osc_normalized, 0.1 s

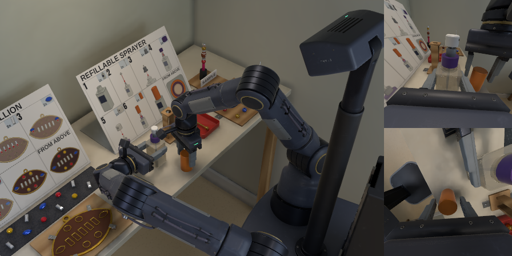R 445 -138 50, 0 0 -100, 88 -48 0, 58. L 546 -122 70, -22 -97 -14, -98 22 0, 49. Base. Camera -91 856 1214, 34 -66 -67, -89 -46 0

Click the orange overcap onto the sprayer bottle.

[0.000, -0.002, -0.001, 0.000, 0.000, 0.000, 0.67, 0.000, 0.000, 0.000, 0.000, 0.000, 0.000, 0.28, 0.000, 0.000, 0.000]
